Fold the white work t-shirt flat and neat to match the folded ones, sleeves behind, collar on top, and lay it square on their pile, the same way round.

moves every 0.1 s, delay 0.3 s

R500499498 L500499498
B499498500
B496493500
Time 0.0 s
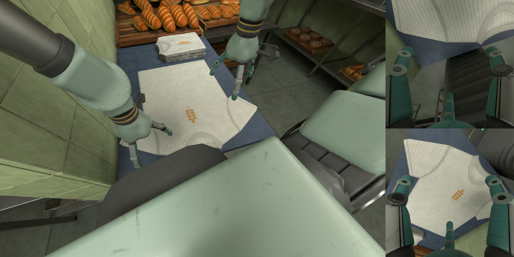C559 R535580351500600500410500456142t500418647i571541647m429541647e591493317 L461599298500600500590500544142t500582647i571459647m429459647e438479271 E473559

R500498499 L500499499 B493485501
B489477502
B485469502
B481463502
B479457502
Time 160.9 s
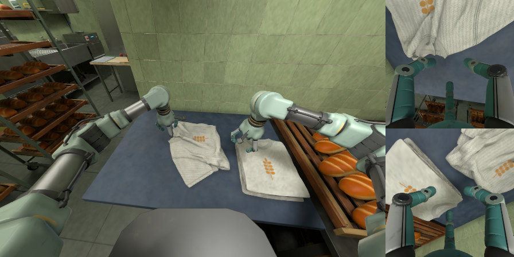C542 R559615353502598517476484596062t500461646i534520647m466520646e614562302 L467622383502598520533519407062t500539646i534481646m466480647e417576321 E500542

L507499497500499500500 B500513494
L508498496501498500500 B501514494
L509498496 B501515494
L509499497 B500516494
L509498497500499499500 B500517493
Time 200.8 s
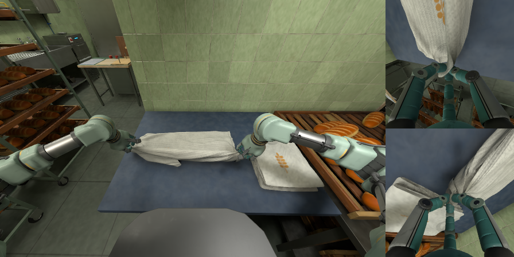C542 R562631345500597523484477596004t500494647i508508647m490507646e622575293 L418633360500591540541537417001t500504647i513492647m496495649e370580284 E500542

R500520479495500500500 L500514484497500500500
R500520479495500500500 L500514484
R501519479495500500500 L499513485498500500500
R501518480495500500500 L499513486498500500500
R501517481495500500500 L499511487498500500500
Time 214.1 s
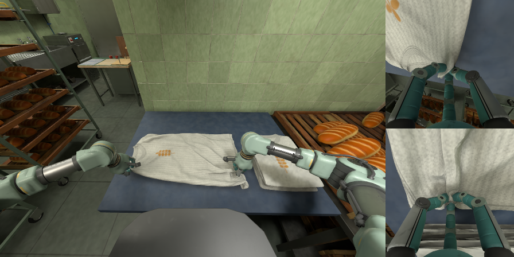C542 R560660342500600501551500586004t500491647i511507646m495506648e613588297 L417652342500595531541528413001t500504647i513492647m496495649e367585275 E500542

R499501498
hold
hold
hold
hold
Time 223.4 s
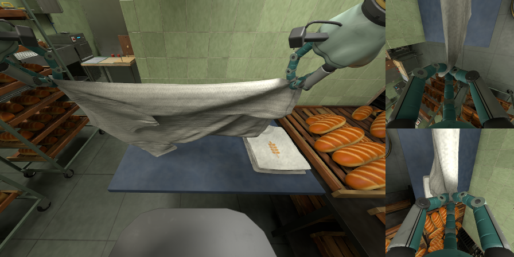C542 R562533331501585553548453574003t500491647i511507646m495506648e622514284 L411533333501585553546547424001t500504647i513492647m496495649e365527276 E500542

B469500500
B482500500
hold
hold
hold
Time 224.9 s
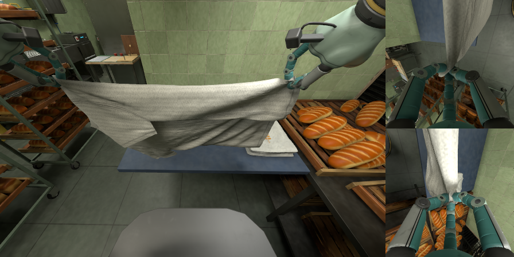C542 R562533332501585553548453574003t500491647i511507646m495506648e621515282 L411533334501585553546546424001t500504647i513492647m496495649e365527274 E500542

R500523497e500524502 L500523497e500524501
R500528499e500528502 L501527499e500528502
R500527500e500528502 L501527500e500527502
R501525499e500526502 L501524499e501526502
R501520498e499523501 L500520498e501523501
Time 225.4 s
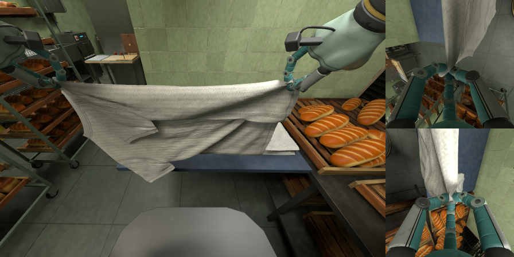C542 R562535332501585553548453574003t500491647i511507646m495506648e622516282 L411535334501585553546546425001t500504647i513492647m496495649e365528274 E500542

R501521498e499524501 L500521497e501523501
R501521498e499524501 L500521498e501524502
R500518499e498523502 L500518499e502522503
R500510499e497515501 L501510499e503514503
Re498507501
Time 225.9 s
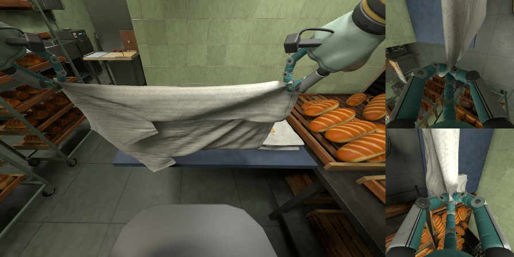C542 R562535332501585553548453574003t500491647i511507646m495506648e622515281 L411535334501585553546546424001t500504647i513492647m496495649e365527273 E500542

hold
R501498498 L500498498
hold
hold
hold
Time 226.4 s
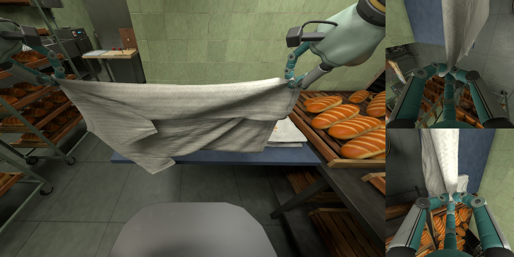C542 R562533332501585553548453574003t500491647i511507646m495506648e621515281 L411533334501585553546547424001t500504647i513492647m496495649e365527274 E500542

hold
hold
hold
hold
hold
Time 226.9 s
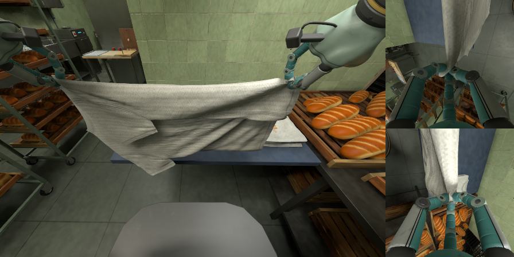C542 R562533332501585553548453574003t500491647i511507646m495506648e621515281 L411533334501585553546546424001t500504647i513492647m496495649e365527274 E500542

hold
hold
hold
hold
hold
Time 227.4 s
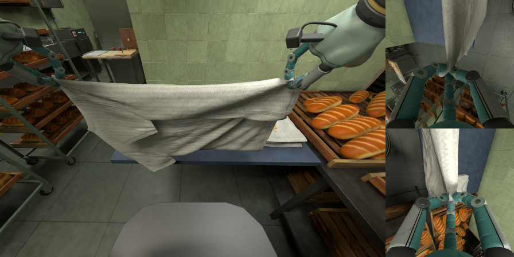C542 R562533332501585553548453574003t500491647i511507646m495506648e621515281 L411533334501585553546547424001t500504647i513492647m496495649e365527274 E500542

hold
hold
hold
hold
hold
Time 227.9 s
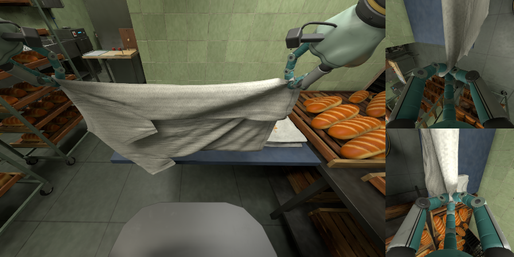C542 R562533332501585553548453574003t500491647i511507646m495506648e621515281 L411533334501585553546546424001t500504647i513492647m496495649e365527274 E500542

R501505496 L500504496
R501511494499500500500 L500511494499500500500e497502494
R501518491498500500500 L500517492498500500500
R501521490497500500500 L500520490498500500500
R501524489497500500500 L500523489497500500500
R501525489497500500500 L500526489497500500500
R501527489497500500500 L500528488497500500500
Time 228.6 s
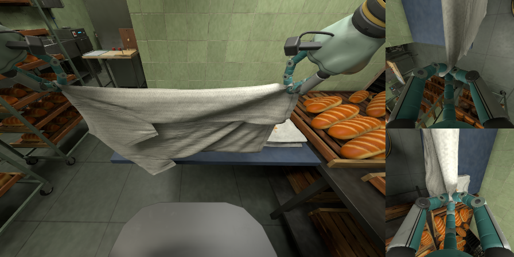C542 R562538330501586551548454575003t500491647i511507646m495506648e623517281 L411538332501586551546545424001t500504647i513492647m496495649e363529271 E500542

R501528488497500500500 L500528488497500500500
R501528488497500500500e506517503 L499527488497500500500
R501527488497500500500 L499526488497500500500
R501525489497500500500 L500525489497500500500
R501523490497500500500 L500523490497500500500
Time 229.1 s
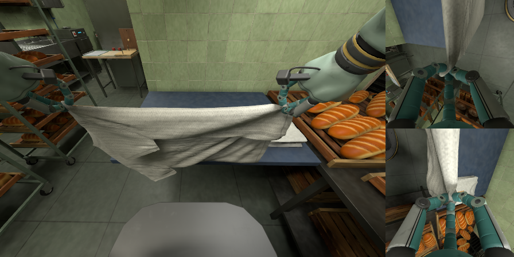C542 R563550326501588548548458577003t500491647i511507646m495506648e626522280 L411550328500588548546542422001t500504647i513492647m496495649e360535267 E500542

R501520491497500500500 L500520491497500500500
R501516493 L500516492
R501510495 L500510494
hold
hold
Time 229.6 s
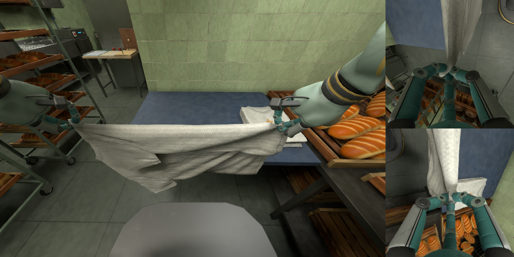C542 R563563321501590543548462579003t500491647i511507646m495506648e628528280 L411563323500590543546538420001t500504647i513492647m496495649e358541263 E500542

hold
hold
hold
hold
hold
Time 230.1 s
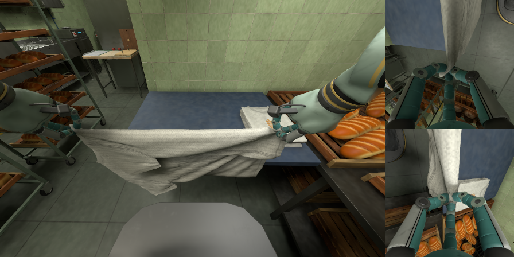C542 R563565321501590543548462579003t500491647i511507646m495506648e628529280 L411565322500590543546538420001t500504647i513492647m496495649e357542262 E500542

hold
hold
hold
hold
hold
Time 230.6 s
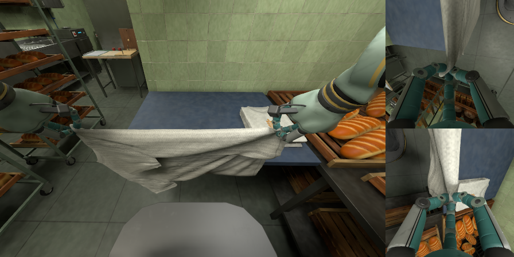C542 R563565321501590543548462579003t500491647i511507646m495506648e628529280 L411565322500590543546538420001t500504647i513492647m496495649e357542263 E500542

hold
B502500500
B509500500
B520500500
L500500503499500500500 B531500500
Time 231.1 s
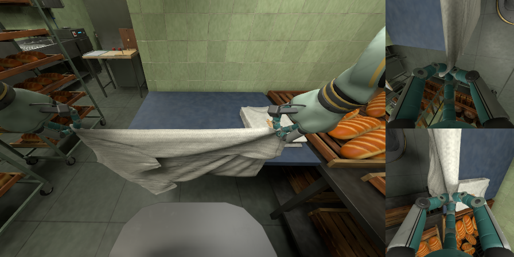C542 R563565321501590543548462579003t500491647i511507646m495506648e628529280 L411565322500590543546538420001t500504647i513492647m496495649e357542263 E500542

B540500499
B547500499
B552500499
B554500499
B553499499
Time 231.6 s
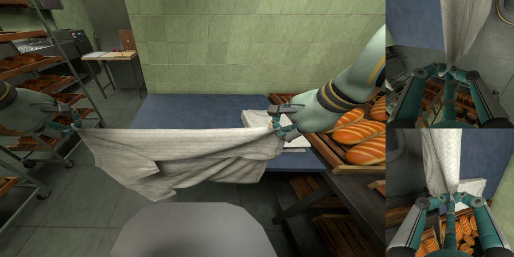C542 R563564322501590543548462579003t500491647i511507646m495506648e628529282 L411564323501590543546538420001t500504647i513492647m496495649e358542264 E500542

B550499499
B544500500
B537500500
R500498496500500500500 B527500500
B517500499
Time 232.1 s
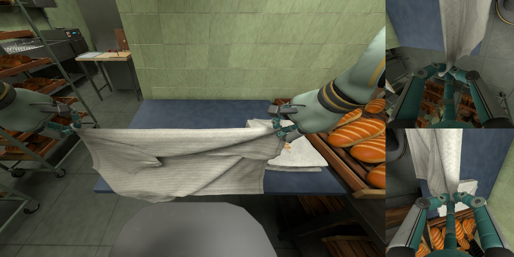C542 R563565320501591542548462579003t500491647i511507646m495506648e629529280 L411565322501591542546537419001t500504647i513492647m496495649e358541262 E500542

hold
hold
hold
hold
hold
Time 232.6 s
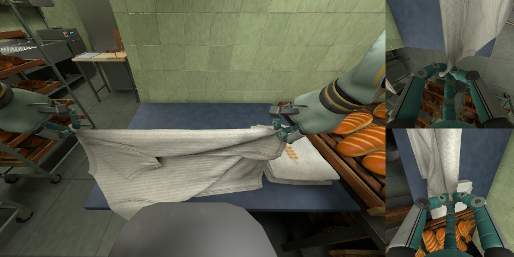C542 R563565320501591542548463580003t500491647i511507646m495506648e629529278 L411565321501591542546537419001t500504647i513492647m496495649e357541261 E500542

hold
hold
hold
hold
hold
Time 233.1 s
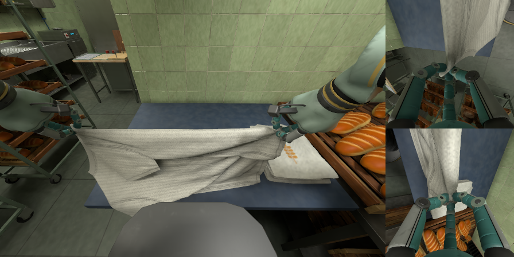C542 R563565321501591542548463580003t500491647i511507646m495506648e628529280 L410565323501591542546537419001t500504647i513492647m496495649e357542263 E500542

hold
hold
hold
R500499499
hold
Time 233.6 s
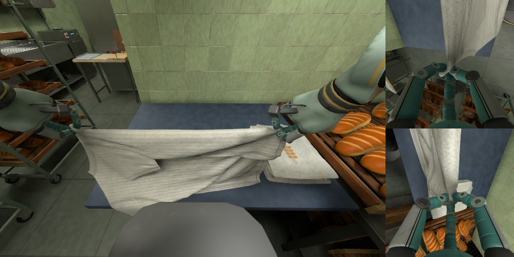C542 R563565321501591542548463579003t500491647i511507646m495506648e628529280 L410565322501591542546537420001t500504647i513492647m496495649e357542263 E500542

hold
hold
hold
hold
hold
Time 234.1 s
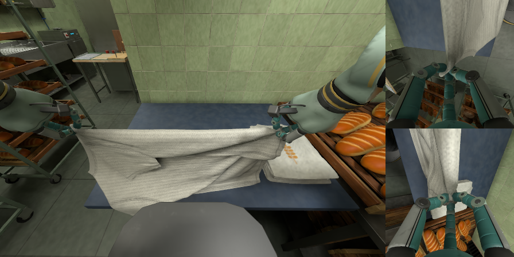C542 R563565321501591542548463580003t500491647i511507646m495506648e628529280 L411565322501591542546537420001t500504647i513492647m496495649e357542263 E500542

hold
hold
hold
hold
hold
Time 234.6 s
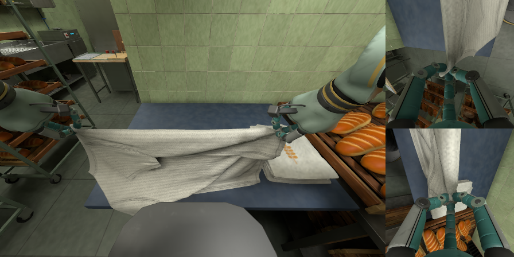C542 R563565321501591542548463580003t500491647i511507646m495506648e628529280 L410565322501591542546537420001t500504647i513492647m496495649e357542263 E500542

hold
hold
hold
hold
hold
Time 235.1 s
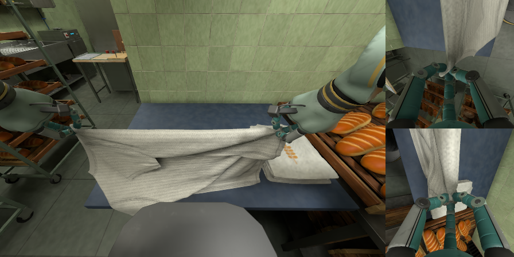C542 R563565321501591542548463580003t500491647i511507646m495506648e628529280 L410565322501591542546537420001t500504647i513492647m496495649e357542263 E500542

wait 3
R501502504 L500502504
R500506510501499500500 L500506510
R500509515 L500509514501499500500
R500509517 L500509516
R500509517501500500500 L500509517
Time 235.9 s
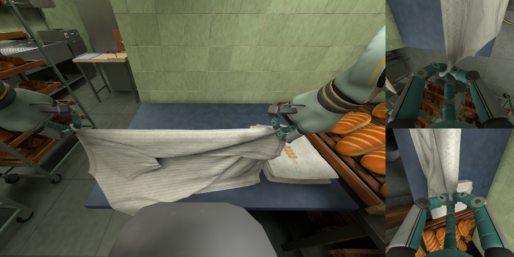C542 R563565322501591542548462579003t500491647i511507646m495506648e628530281 L410565323501591542546537420001t500504647i513492647m496495649e358542264 E500542

R500510517 L500510517501500500500
R500510518 L500511517
R500511518502500500500 L499511518502500500500
R500512519 L499512519
R500513520 L500513520
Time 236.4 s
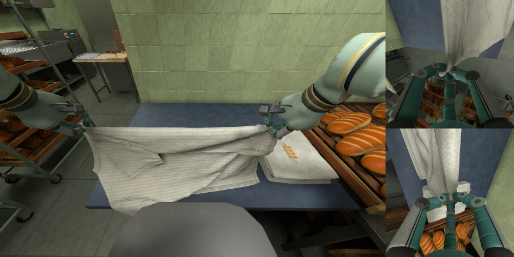C542 R563570329500590543547462579003t500491647i511507646m495506648e627534284 L410570331500590543547538420001t500504647i513492647m496495649e358544266 E500542

R500514521 L500513521501500500500
R500514522501500500500 L500514521
R501514522502500500500 L500514521502500501500
R501515522 L501515521
R501516522e496521510 L500516522502500500500
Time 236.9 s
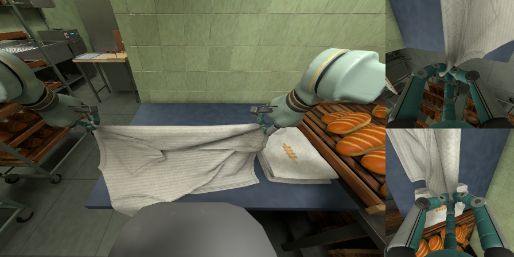C542 R562576339500590544547461579003t500491647i511507646m495506648e626540289 L410576340500590544547539421001t500504647i513492647m496495649e360547271 E500542

R500517522501500500500 L500516522
R500517523502500500500 L500517523
R500517523 L500517523501500500500
R501518523 L500518523
R501518523 L500518523502500500500
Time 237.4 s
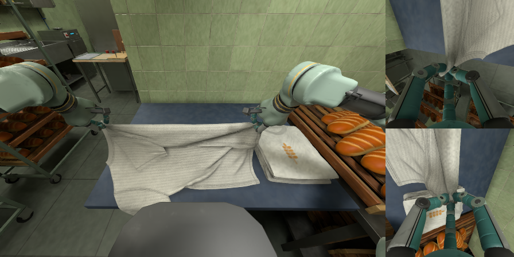C542 R562585351500589546547460578003t500491647i511507646m495506648e623549294 L410585352500589546547540421001t500504647i513492647m496495649e362551277 E500542

R501519523502500500500 L501518523
R500519523 L501519523502500500500
R500519523 L500519523
R500519524502500500500 L500519523502500500500
R501519524 L500518524
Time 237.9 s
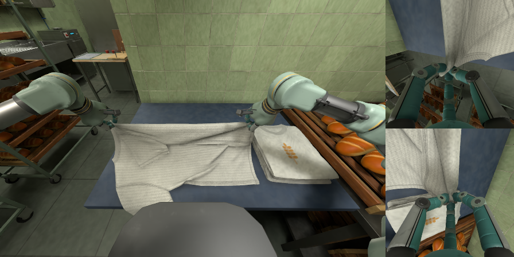C542 R562593361500588547547458578003t500491647i511507646m495506648e621555297 L410593362500588547547541422001t500504647i513492647m496495649e365555282 E500542

R501519524502500500500 L500519524502500501500
R501519524 L500518524
R500519524502500500500 L500519523502500500500
R500519523502500500500 L500518523502500500500
R501518523502500500500 L500519523502500500500
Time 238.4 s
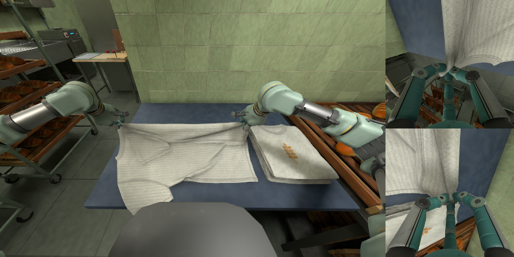C542 R563604374500587549547457577003t500491647i511507646m495506648e616564302 L410604375500587549547543423001t500504647i513492647m496495649e370561290 E500542

R501518523502500500500 L500518523502500500500
R501518523502500500500 L501518523502500500500
R500518522503500501500 L500517522502500500500
R500517522 L501516522503500500500
R500516522502500500500 L500516522
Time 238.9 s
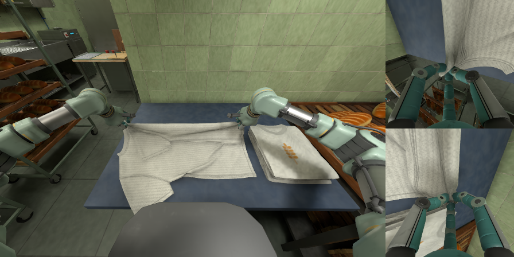C542 R563613386500586551547455576003t500491647i511507646m495506648e610571305 L410613386500586551547545424001t500504647i513492647m496495649e375567296 E500542

R500515522502500500500 L500516522502500500500
R500515522502500500500 L500515522502500500500
R500515521502500500500 L500515521
R501515521502500500500 L500514520502500500500
R501514520502500500500 L501513520502500501500
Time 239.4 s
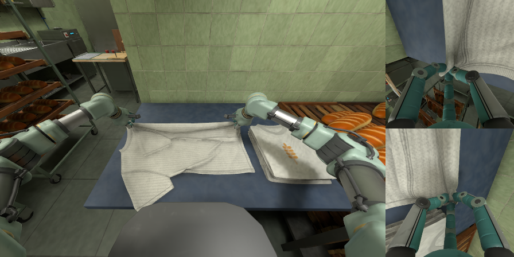C542 R563621396500585553547453575003t500491647i511507646m495506648e605575308 L410621396501585553547546425001t500504647i513492647m496495649e381571301 E500542

R501512520502500500500 L501512520502500501500
R500510520502500500500 L501510519502500500500
R500509519502500500500 L500509519502500500500
R500508519 L500507518502500500500
R501506518502500500500 L500506518
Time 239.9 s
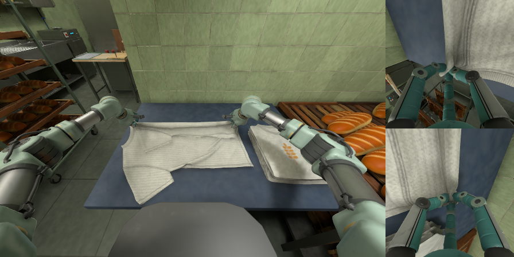C542 R563628406500584555547452574003t500491647i511507646m495506648e598579312 L411628407500584555546548426001t500504647i513492647m496495649e389575307 E500542

R500505517502500500500 L500505518
R500504516 L501504517502499500500
R500503515 L501503515
R500501510 L500501509
hold
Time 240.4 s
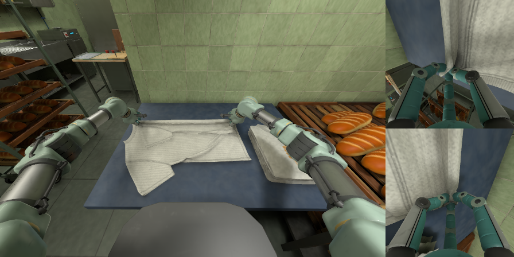C542 R563632415500582557547450573003t500491647i511507646m495506648e589581316 L410633416501583556546549427001t500504647i513492647m496495649e399577313 E500542

hold
hold
R501498497501500500500
hold
hold
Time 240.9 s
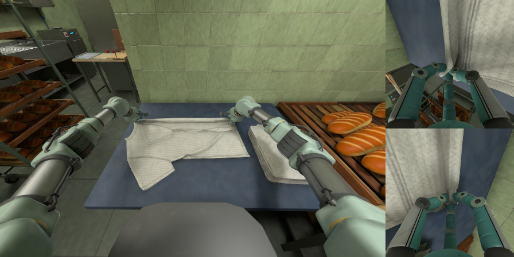C542 R563634420500582557547450572003t500491647i511507646m495506648e583580318 L410634421500582557547550428001t500504647i513492647m496495649e405577316 E500542

hold
hold
L501497496
R500497498
L501498496
hold
